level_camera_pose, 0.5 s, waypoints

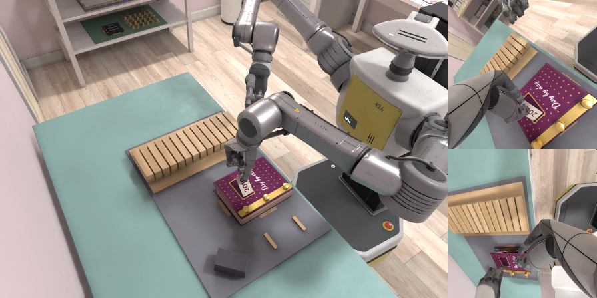R 79 696 801, -22 18 -96, 4 98 17, 0, tips 17 39 134, 17 63 135, 7 47 80, -11 43 71. L 59 756 576, 5 93 -37, 42 -36 -83, 0, tips 17 -42 133, 17 -60 135, 7 -48 68, -12 -47 60. Base. Camera 853, 0 75 67, 100 -1 0
R520674450478518404504598517000t500500500i500500500m500500500r500500500 L515689394505593463542464417000t500500500i500500500m500500500r500500500 B500500500

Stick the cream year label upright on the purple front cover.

R520674450479518404504598518000m500501501 L514691396500595469544472414000i500499501m500501500r500501500
